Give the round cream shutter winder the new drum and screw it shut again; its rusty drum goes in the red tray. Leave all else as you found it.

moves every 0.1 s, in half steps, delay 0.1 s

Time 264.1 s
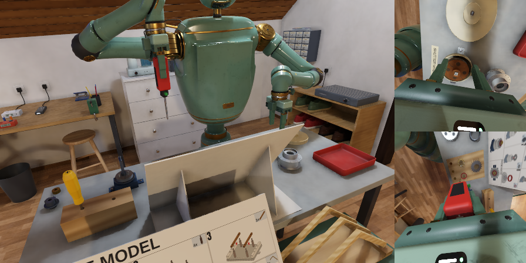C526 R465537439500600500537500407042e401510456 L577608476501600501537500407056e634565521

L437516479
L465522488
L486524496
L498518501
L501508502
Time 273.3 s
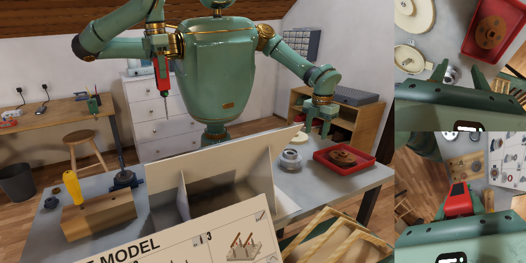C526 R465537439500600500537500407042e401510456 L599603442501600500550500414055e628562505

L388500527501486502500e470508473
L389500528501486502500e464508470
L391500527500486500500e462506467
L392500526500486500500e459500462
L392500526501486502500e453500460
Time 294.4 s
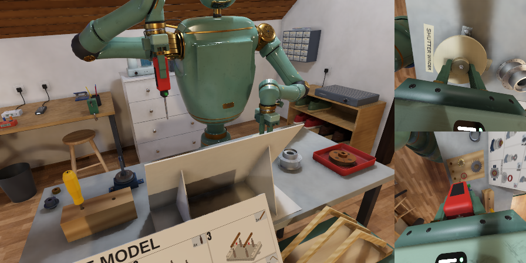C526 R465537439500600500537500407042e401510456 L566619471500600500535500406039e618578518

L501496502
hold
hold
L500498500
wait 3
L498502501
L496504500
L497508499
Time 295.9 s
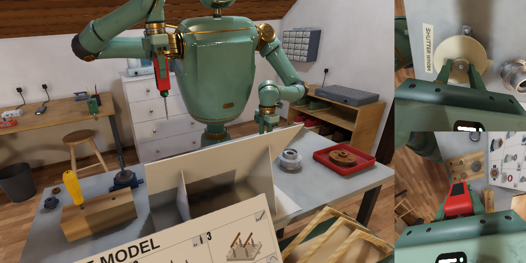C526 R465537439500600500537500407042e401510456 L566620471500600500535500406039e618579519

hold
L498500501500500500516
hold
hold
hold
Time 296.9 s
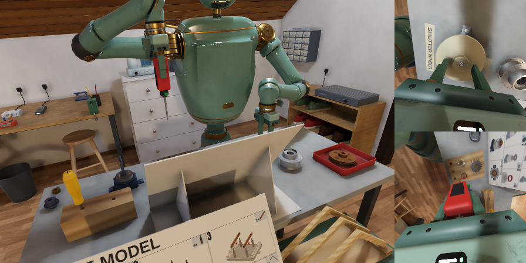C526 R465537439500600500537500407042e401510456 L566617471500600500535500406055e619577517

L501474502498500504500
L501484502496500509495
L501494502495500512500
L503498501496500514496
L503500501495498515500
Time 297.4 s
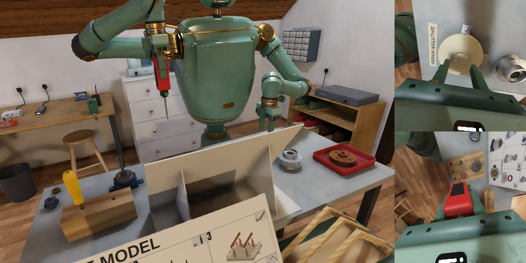C526 R465537439500600500537500407042e401510456 L566612471492600497535500406044e621577519

L503500501495498515497
L501500502495500515500
L503500501494500513496
L503500501492500514500
L503500501492500514496
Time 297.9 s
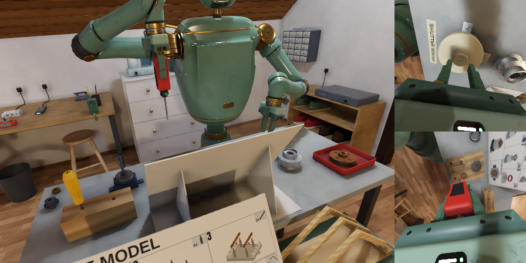C526 R465537439500600500537500407042e401510456 L567612471481598492536500407037e622579526

L504500502495498515500
L502500503495498515497e500508535
L501500502495500515500
L503498501495500515496
L504498500495500515500
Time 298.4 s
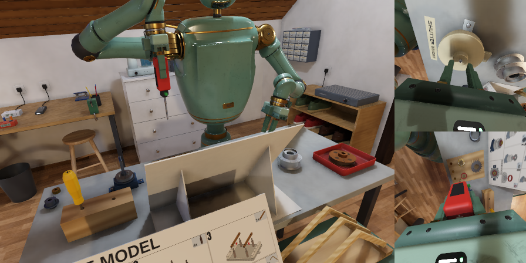C526 R465537439500600500537500407042e401510456 L567612471467593487536500407026e623580536

L504498502494498513500
L504500502493498511500
L503500501494500510500
hold
L500498500499500503497
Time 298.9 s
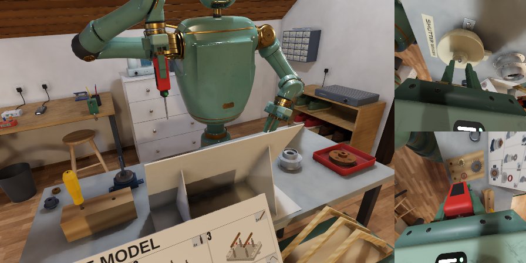C526 R465537439500600500537500407042e401510456 L568612471458589483537500407026e623581542

hold
hold
hold
L498504501
L496508500498500504500
L494508501497500506497
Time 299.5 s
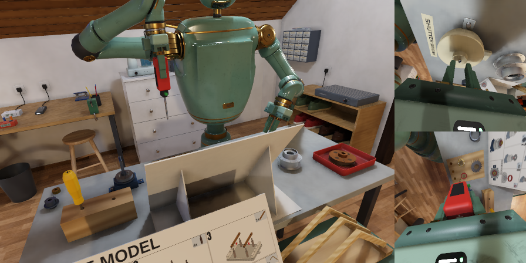C526 R465537439500600500537500407042e401510456 L567613471457588482537500407023e623581543

L496508500497500506500
L496508500499500505500
L495508499499500505500
L496506500498500504500
L496506500498500504500
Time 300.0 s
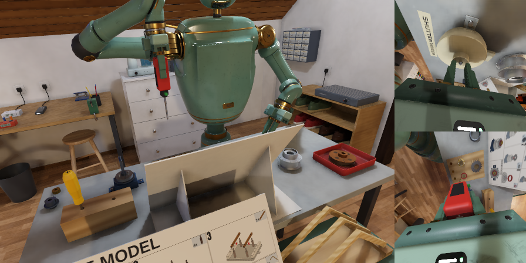C526 R465537439500600500537500407042e401510456 L566615471452586481537500407020e622582545

L498504501498500504500
hold
hold
hold
L498498501500500500497
hold
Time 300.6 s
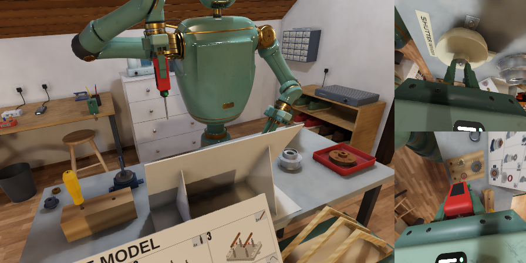C526 R465537439500600500537500407042e401510456 L566616471451585480537499407020e621583547

L500500500500500500497
hold
L500500500500500500497
hold
L501498502500500500497
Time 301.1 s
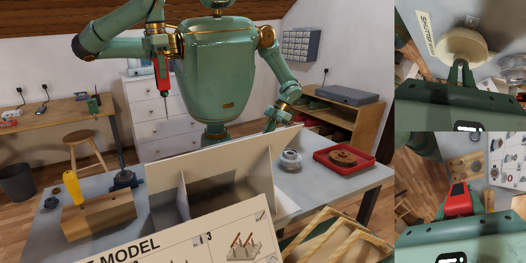C526 R465537439500600500537500407042e401510456 L566616471451585480537500407011e621583547

hold
hold
L498500501
hold
hold
hold
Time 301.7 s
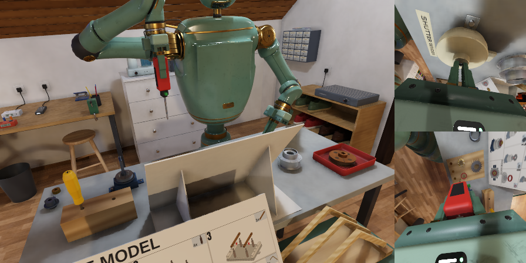C526 R465537439500600500537500407042e401510456 L566616471451585480537500407008e621583547

L500498500501500495500e495504491
L500498500505500488500e496502481
L500498500506500483500
L500498500508500479500
L498498501512500477500
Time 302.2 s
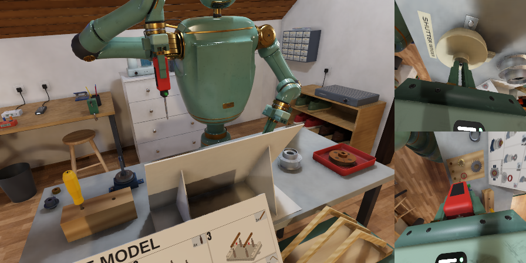C526 R465537439500600500537500407042e401510456 L566616471459590483537499407008e620583543

L497498502511500475500
L497498499510500473500
L497498499512500472500
L497498499513500474500
L497500499513500474500
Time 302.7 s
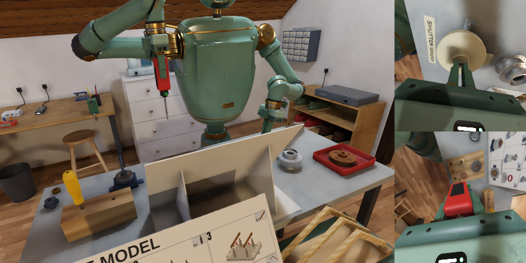C526 R465537439500600500537500407042e401510456 L565615471483598493537500407008e620581527

L498500501512500472500e487488443
L498498501510500473500
L497498499509500476500
L497500499510500478500e498468438
L498500501508500482500
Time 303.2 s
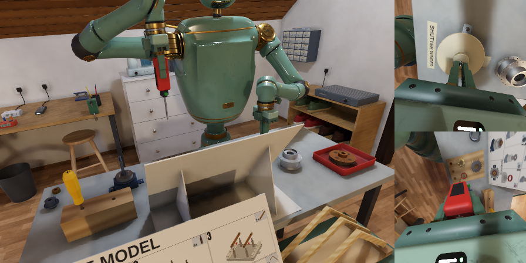C526 R465537439500600500537500407042e401510456 L565616471506600502537500407008e617576512

L500498500505500485500e503468454
L500498500505500492500
hold
L499500503500500500500
hold
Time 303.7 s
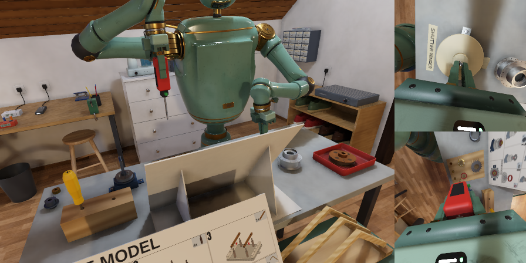C526 R465537439500600500537500407042e401510456 L565616470513599505537500407008e618571505

hold
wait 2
L503500501
Le507490496
L503500501
L503500501e508488493
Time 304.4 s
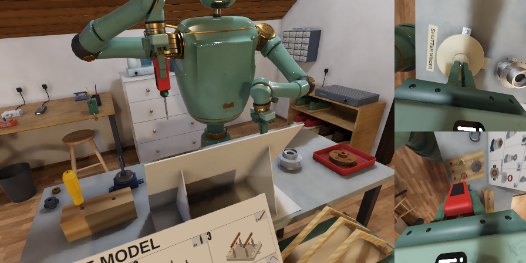C526 R465537439500600500537500407042e401510456 L565616471513599505537500407008e618570505

L501504502e505494497
hold
L500504500
hold
hold
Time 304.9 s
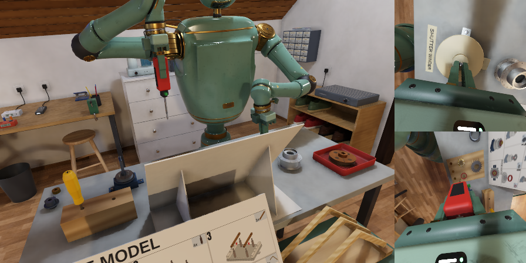C526 R465537439500600500537500407042e401510456 L565617471513599505537500407008e619569505

hold
L501500502500500500540
L501500502500500500540
L500500500500500500529
hold
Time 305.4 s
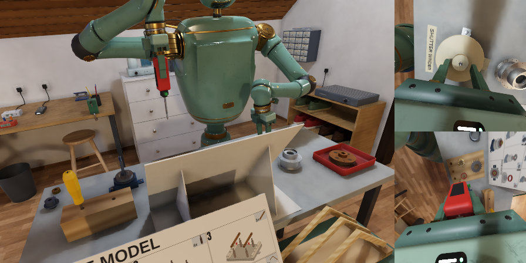C526 R465537439500600500537500407042e401510456 L565617471513599505537500407049e619570505

hold
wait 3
L501472502
L501444502499500503503
L505438501495500512500
L513450502492500521503e534496531
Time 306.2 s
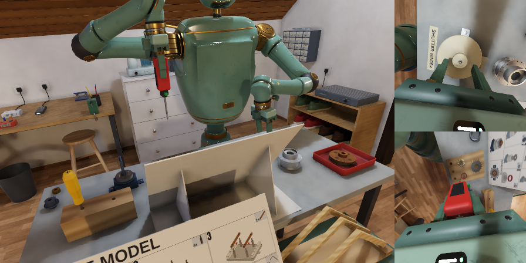C526 R465537439500600500537500407042e401510456 L565610470511599504537500407058e623564502

L519462500490500529500e535518563
R506498503 L522470501488500535503
R526504508 L522472501485500537500
R552512513 L522472501484500535503
R578518519 L523472500484500535500
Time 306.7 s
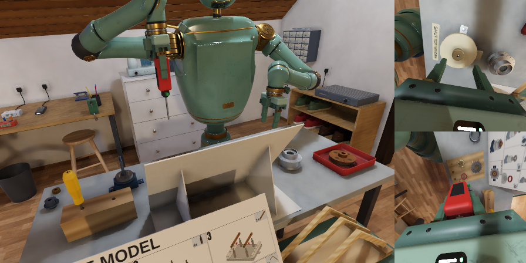C526 R469538440500600500537500407042e404510452 L570600471483598493537500407066e631569522

R595522523 L525470499485500537503
R601524526 L523470500485500537500e515510580
R604524527 L523468500485500537503e507508575
R604526527 L522468501485500537500
R604526527 L523468500485500537503
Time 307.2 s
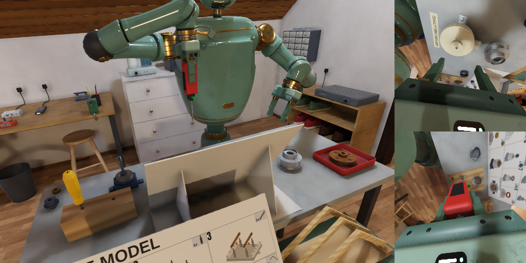C526 R494545446499600500537500407042e429510432 L576592470453586481537500407072e635570541

R604526527 L524470502486500536500
R603524525 L524468502486500536503
R604524527 L524466502485500537500e487508549
R603524525 L524466502485498537503e483512542
R603526525501500497500 L523466503485498537500e484512535
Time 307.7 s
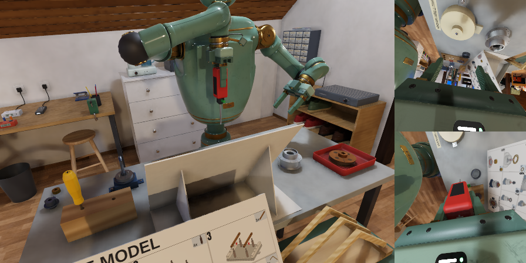C526 R521552452499600500537500407042e460513423 L582584470428563471537500407081e634571555

R603526525 L523466503486500536503e483512526
R604526527 L523466503486502536500
R604526527 L519468500485500534500
R603526525 L505476497487500529500
R599522523e591516528 L486486492492500521500
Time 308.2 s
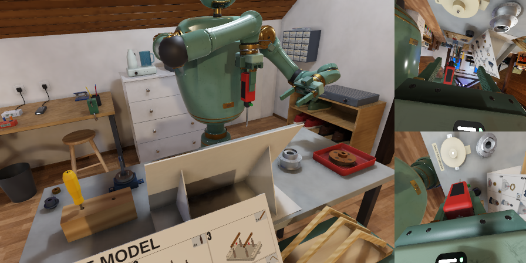C526 R545559458499600500537501407042e482516424 L587576471414536465537500407084e630573559

R586520519 L469500486495500512500
R570516517 L454508481
R552512513 L443512478
R533506508 L439516476
R515502503 L437516477
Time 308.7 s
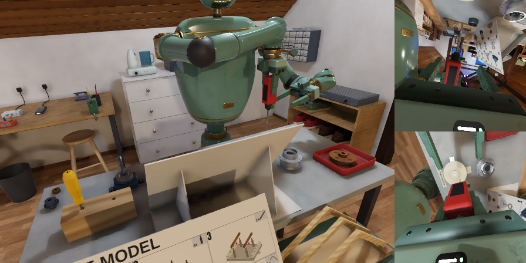C526 R566564463500600500537500407042e501519431 L579576467410526464537499407084e624579556

L440516477e464526475
R500498500 L452512482e469522479
L468508489e479514484
L484504496e490506492
Le496502498
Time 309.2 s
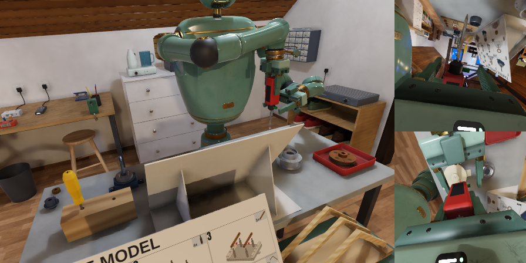C526 R568565464500600500537500407042e503519432 L565580461410526464537499407084e616586550

hold
hold
L496500509
L492500518
L491500524
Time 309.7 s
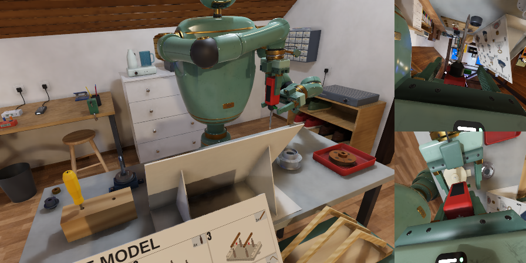C526 R568565463500600500537500407042e503519432 L565580462410526464538499407084e616586551

L491498524
L491500524
L492500518
L494500513
hold
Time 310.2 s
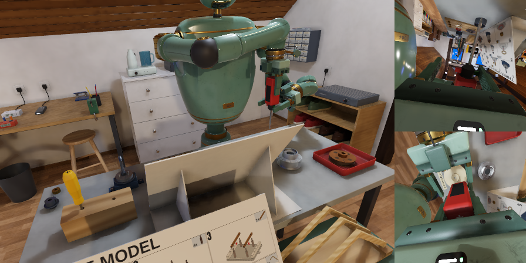C526 R568565464500600500537500407042e503519432 L562580468410526464538499407084e615585556

hold
hold
L519494496
L541490494
L564484506e534478506
L574482519501502497500e540470516
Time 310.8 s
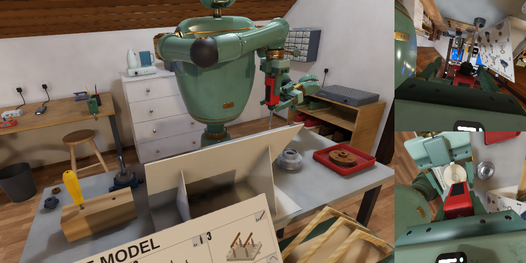C526 R568565463500600500537500407042e503519432 L568579467410526464537499407084e619583557

L563494516502508487500
L547508505504516475495
L536518495504520467500
R498500501 L533520490504520467500
R495508512 L533522490504518467500
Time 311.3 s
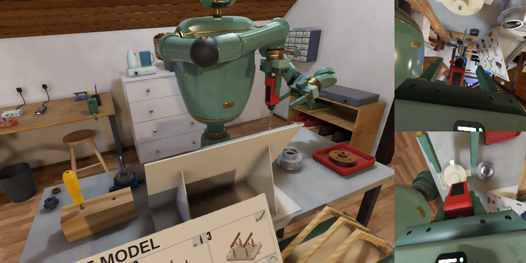C526 R568565463500600500537500407042e503519432 L582580469413543475526496404079e632573551

R491518524 L534520491504518467495
R490524527 L534520491503520466500
R489524525 L534520491503520466497
R491520519 L536520490506520466500
R494512513 L536520490506518466497
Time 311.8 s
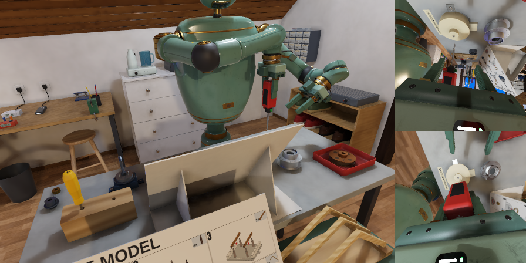C526 R566570468500600500537500407042e503523433 L591585466425565489509494401071e638566542

R497504506 L536520490503518466500
L534518491502518468500
L532516491504516472500
L525512492502514476497
L518508494501510483500
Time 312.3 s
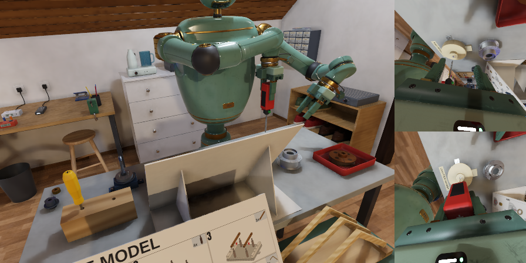C526 R565572470500600500537500407042e503524433 L600590464445583503491498400068e641560531

L512504497500506488500
L506502499
L500500500501502497500
L498500501
hold
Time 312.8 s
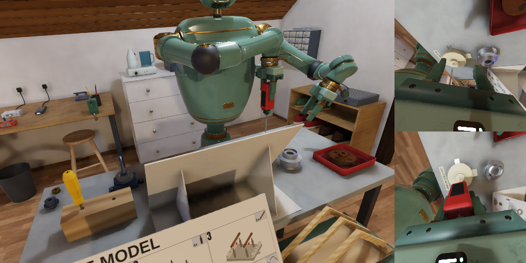C526 R565572470500600500537500407042e503524433 L603592463454588507485500401065e641558528

hold
hold
hold
L497498502
hold
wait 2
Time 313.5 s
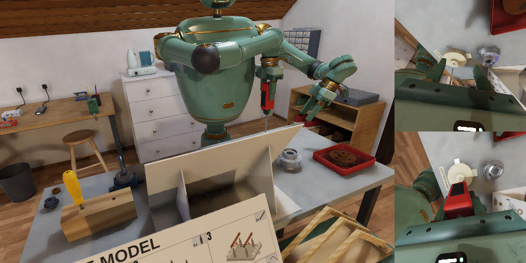C526 R565572470500600500537500407042e503524433 L603592463454588507485500401065e641558528

R499508503
R499518503
R498518501
R500512500
R500510500
R500508500
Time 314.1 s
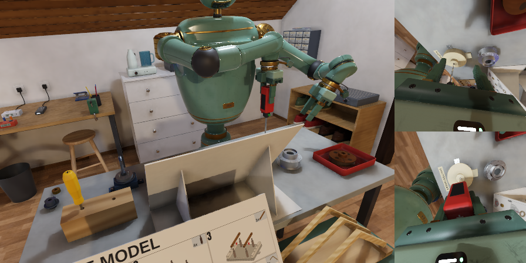C526 R565576470500600500537500407042e503527433 L603592463454588507485500401065e641558528

hold
hold
R498498501
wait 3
R499500503
R499504503
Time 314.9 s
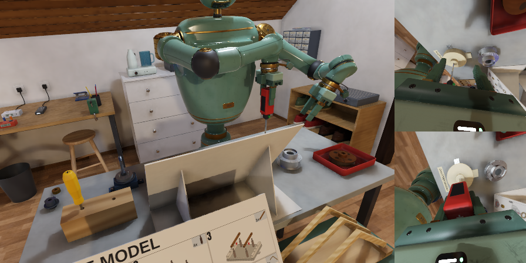C526 R565577470500600500537500407042e503527433 L603592463454588507485500401065e641558528

R499508503
R500510500
L500500500
hold
R500508500
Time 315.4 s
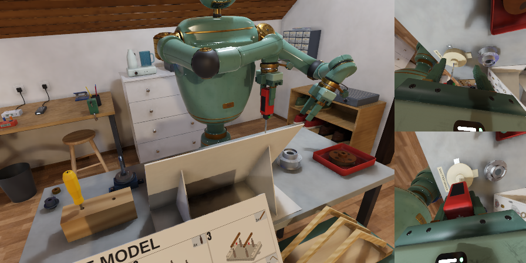C526 R565578470500600499537499407042e503527433 L603592463454588507485500401065e641558528

hold
hold
hold
hold
R498508501
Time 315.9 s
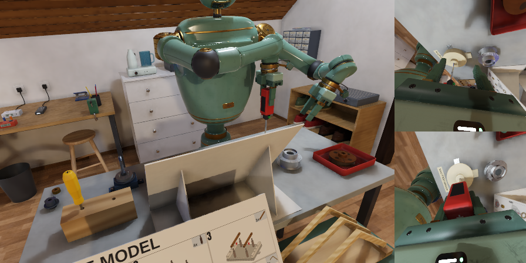C526 R565578470500600500537500407042e503528433 L603592463454588507485500401065e641558528

hold
hold
hold
hold
R500508500
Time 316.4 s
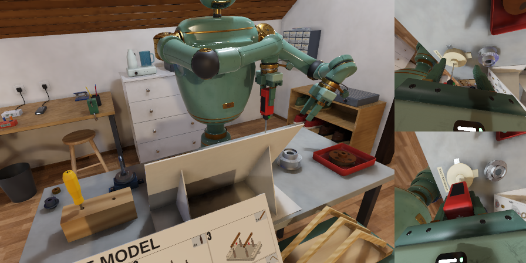C526 R565578470500600499537499407042e503528433 L603592463454588507485500401065e641558528

hold
hold
hold
hold
R498508501
